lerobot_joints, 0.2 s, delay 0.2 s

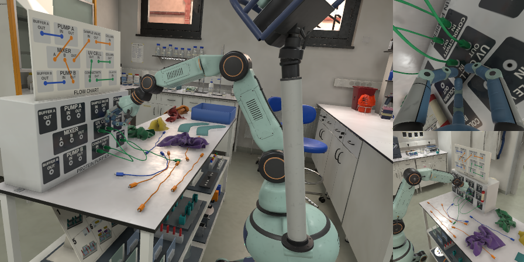R joints 3 13 88 14 22 -16, 664 -18 183, 72 4 -70, 70 2 72, 20, tips 0 -9 141, 19 11 147, -19 11 147. Torso joints 144. Base. Camera 10 928 455, 27 -93 -25, -95 -29 8
{"j1.pos": 3.4, "j2.pos": 12.8, "j3.pos": 88.3, "j4.pos": 13.6, "j5.pos": 22.3, "j6.pos": -15.9, "grip.pos": 14, "thumb_x.pos": 0.0, "thumb_y.pos": -9.4, "thumb_z.pos": 141.4, "index_x.pos": 19.2, "index_y.pos": 10.9, "index_z.pos": 146.9, "middle_x.pos": -19.1, "middle_y.pos": 11.0, "middle_z.pos": 146.6, "t1.pos": 144.4, "forward.pos": 0.0, "left.pos": 0.0, "turn_left.pos": 0.0}

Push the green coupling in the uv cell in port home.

{"j1.pos": 1.1, "j2.pos": 8.3, "j3.pos": 101.0, "j4.pos": 16.2, "j5.pos": 0.7, "j6.pos": -2.3, "grip.pos": 22, "thumb_x.pos": 0.0, "thumb_y.pos": -23.4, "thumb_z.pos": 146.4, "index_x.pos": 20.8, "index_y.pos": 12.0, "index_z.pos": 146.9, "middle_x.pos": -20.7, "middle_y.pos": 12.1, "middle_z.pos": 146.7, "t1.pos": 144.3, "forward.pos": 0.0, "left.pos": 0.0, "turn_left.pos": 0.0}
